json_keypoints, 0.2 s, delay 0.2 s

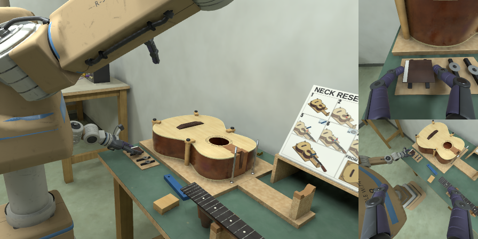R 232 -165 536, 32 46 -83, 69 -71 -13, 126, tips 0 -74 146, 0 74 147. L 476 287 23, 85 1 -53, 1 -100 0, 62, tips 0 40 146, 0 -38 147. Base. Camera -42 -753 612, 56 75 -35, 81 -58 4
{"right": {"points": [193.9, -220.4, 635.0, 181.3, -113.1, 545.3, 282.3, -216.8, 525.9], "thumb": [0.0, -74.4, 146.1], "index": [0.0, 73.6, 146.7]}, "left": {"points": [374.6, 286.4, 86.5, 476.8, 246.1, 23.1, 476.2, 327.9, 23.0], "thumb": [0.0, 40.1, 146.4], "index": [0.0, -38.4, 146.9]}, "base": [0.0, 0.0, 0.000]}

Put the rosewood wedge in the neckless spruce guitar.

{"right": {"points": [193.8, -220.1, 635.2, 181.1, -112.9, 545.3, 282.1, -216.7, 526.0]}, "left": {"points": [374.5, 286.4, 136.9, 476.6, 247.5, 73.4, 476.1, 326.6, 73.4], "thumb": [0.0, 39.7, 146.3], "index": [0.0, -36.6, 146.8]}, "base": [-0.2, -0.3, 0.000]}
